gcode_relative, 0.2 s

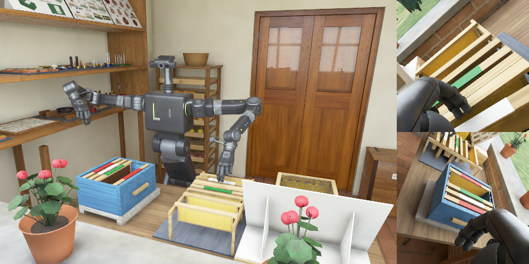R 357 -362 372, 0 0 -100, 34 94 0, 28, tips 15 25 124, 23 67 126, 7 68 125, -10 40 66, -21 39 59. L 346 487 171, 5 0 -100, -100 -4 -5, 27, tips 15 -26 124, 24 -68 126, 6 -68 125, -10 -40 66, -22 -39 60. Base. Camera 1606 874 785, -89 -37 -27, -38 92 1

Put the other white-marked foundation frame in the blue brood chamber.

T1 G91 G1 X0.0 Y0.0 Z0.0 A0.0 B0.0 C0.0 S27.4
T2 G91 G1 X-0.1 Y0.0 Z-4.3 A0.0 B0.0 C0.0 S27.2
